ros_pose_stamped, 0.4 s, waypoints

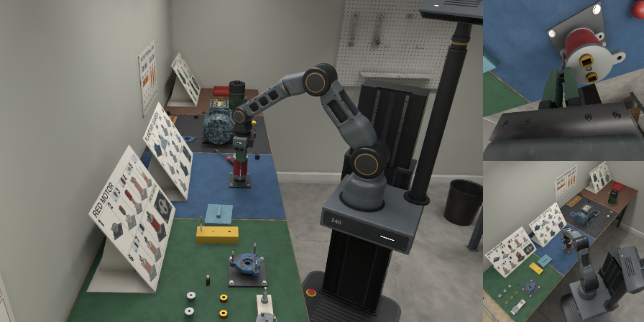R 65 -498 134, 0 -1 -100, -96 -29 0, 8. Base. Camera 1317 209 840, -78 -44 -45, -51 86 4
pose: {position: {x: 0.0654, y: -0.4979, z: 0.1340}, orientation: {x: 0.804, y: -0.595, z: 0.003, w: 0.005}}
gripper: {position: 0.0079}
base: {forward: 0.0000, left: 0.0000, turn_left: 0.000}

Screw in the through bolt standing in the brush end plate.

pose: {position: {x: 0.0654, y: -0.4979, z: 0.1340}, orientation: {x: 0.789, y: -0.614, z: 0.002, w: 0.002}}
gripper: {position: 0.0228}
base: {forward: 0.0001, left: 0.0000, turn_left: 0.000}
